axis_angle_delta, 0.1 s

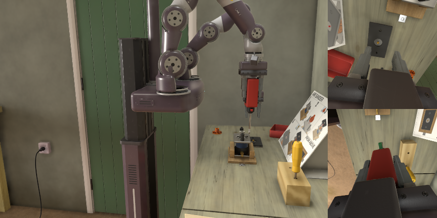R 350 -129 321, -2 0 -100, 99 17 -2, 46. L 376 207 157, 0 1 -100, -100 -2 0, 46. Base. Camera 289 -1278 518, -23 95 -22, 97 23 -3

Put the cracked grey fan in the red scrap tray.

right position: 0.0 0.0 0.1; rotation: 0.85 -0.53 -0.05 0.4; gripper: 3.6
left position: -1.7 -5.1 0.3; rotation: -0.30 0.93 -0.23 0.6
base: 0.0 0.0 0.0
